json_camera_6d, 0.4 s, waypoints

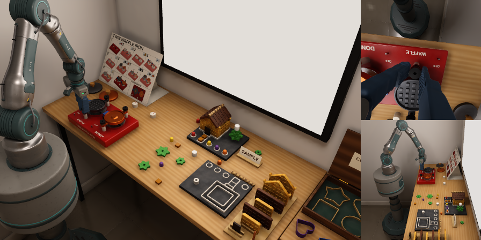R -494 -61 1714, -2 78 63, -62 -50 61, 25. Base. Camera 1139, 0 -77 -63
{"arm": {"position": [-0.494, -0.061, 1.714], "rotation": [-0.787, 0.376, -0.488, -0.616, -0.502, 0.607], "gripper": 0.025}, "base": [0.000, 0.000, 0.000]}

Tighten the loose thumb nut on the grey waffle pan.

{"arm": {"position": [-0.494, -0.063, 1.714], "rotation": [-0.797, 0.376, -0.472, -0.603, -0.498, 0.623], "gripper": 0.040}, "base": [0.000, 0.000, 0.000]}
